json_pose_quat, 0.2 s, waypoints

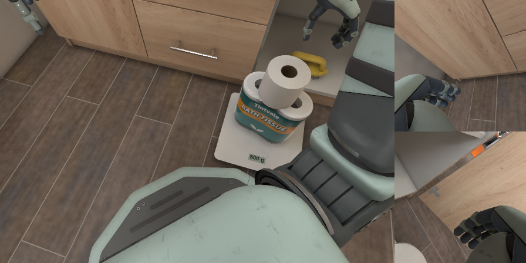R 317 -447 426, -8 4 -100, -58 -82 1, 48, tips 12 9 105, 18 69 105, 3 70 105, -10 70 102. L 524 52 523, -8 -16 -98, -100 3 8, 81, tips 13 10 103, 18 -89 104, 3 -89 105, -11 -90 102. Camera 106 -29 763, 37 -20 -91, -47 -88 0
{"right": {"position": [0.317, -0.447, 0.426], "rotation": [0.007, -0.952, 0.304, 0.043], "gripper": 0.048, "thumb": [0.012, 0.009, 0.105], "index": [0.018, 0.069, 0.105], "middle": [0.003, 0.070, 0.105], "ring": [-0.010, 0.070, 0.102]}, "left": {"position": [0.524, 0.052, 0.523], "rotation": [0.084, 0.697, -0.711, 0.030], "gripper": 0.081, "thumb": [0.013, 0.010, 0.103], "index": [0.018, -0.089, 0.104], "middle": [0.003, -0.089, 0.105], "ring": [-0.011, -0.090, 0.102]}}

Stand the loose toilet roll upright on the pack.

{"right": {"position": [0.316, -0.441, 0.455], "rotation": [-0.016, -0.948, 0.313, 0.050], "thumb": [0.013, 0.009, 0.105], "index": [0.018, 0.070, 0.105]}}
